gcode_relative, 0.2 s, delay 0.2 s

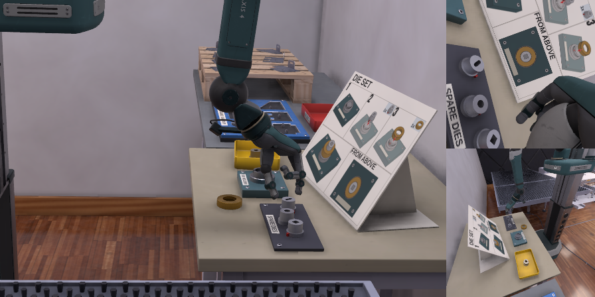R 526 -5 100, 14 -32 -94, 91 42 0, 27, tips 15 18 124, 15 75 125, 6 43 74. Camera 252 -1343 600, 10 95 -29, 99 -9 4

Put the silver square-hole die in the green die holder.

G91 G1 X6.8 Y-4.0 Z-23.4 A-0.1 B-0.4 C-0.2 S26.6
